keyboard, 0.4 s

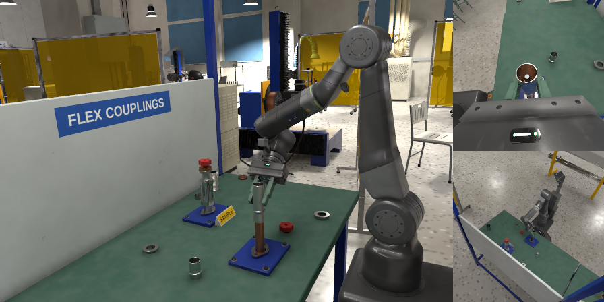R 72 395 923, -39 64 -66, -86 0 51, 32. Base. Camera 580, -1 26 97, 100 5 0

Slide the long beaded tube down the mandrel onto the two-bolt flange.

> f76 x10
